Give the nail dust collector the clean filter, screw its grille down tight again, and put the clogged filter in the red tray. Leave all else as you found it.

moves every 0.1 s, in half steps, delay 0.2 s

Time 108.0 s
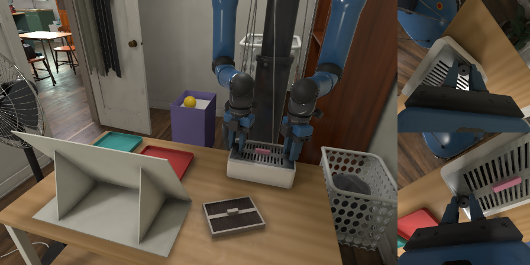C529 R535621439500600500577500436028e527568518 L579621425500600500512500401027e627568489

R500500500500550500500 L500500500500552500500
R500500500500538500500 L500500500500540500500
R500500500500528500500 L500500500500528500500
R499500498500516500500 L498500501500516500500
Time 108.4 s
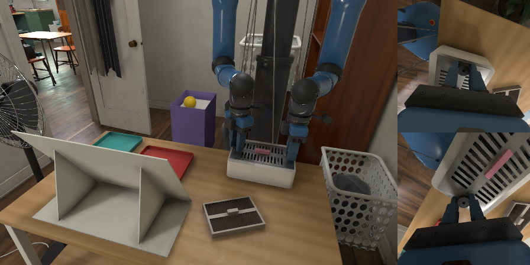C529 R535621439500600500550500413027e527568518 L580621425500600500477500403027e627568489

R498500501500508500500
R500500500500504500500
hold
R500500500500502500516 L498500501501502502516
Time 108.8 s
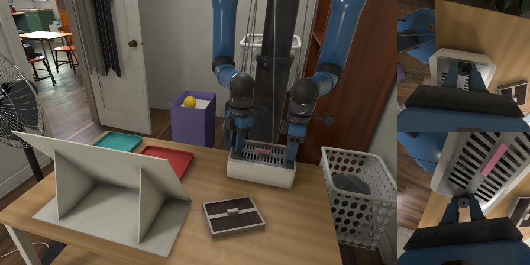C529 R535621439500600500541500409027e527568518 L580621425500600500469500405027e627568489

hold
hold
hold
L500500500
hold
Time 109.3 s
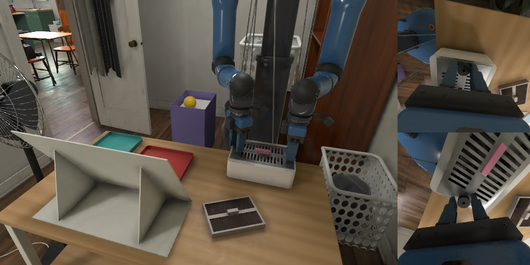C529 R535621439500600500541500409043e527568518 L579621425500600500468500405043e627568489

R500498500
R500492500 L501496502
R500482500 L500490500
R498472494499496498500 L500482500
R498466485497492499513 L501476502
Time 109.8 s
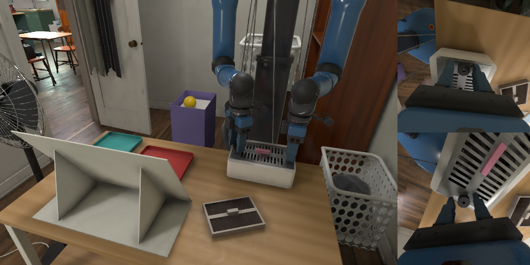C529 R535620439500600500541500409043e527568518 L579620425500600500468500405043e627568489

R496470467490480499500 L504472500496498500500
R493482448485468498500 L507468500492496503500
R488494429478460500500 L513468501490492506500
R489504419475454502500 L517470501487488509500
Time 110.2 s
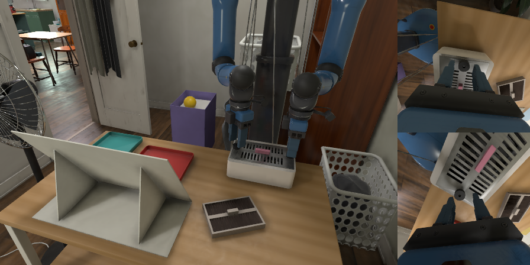C529 R535613433501600494551494414044e527567514 L580615425499600498469498405043e628568490

R488512415473450503500 L523474502480486510500
R487518416473450506500 L527476502477484512500
R488520418470450509500 L528478503477482517500
R489522417469450511500 L528478503476484518500
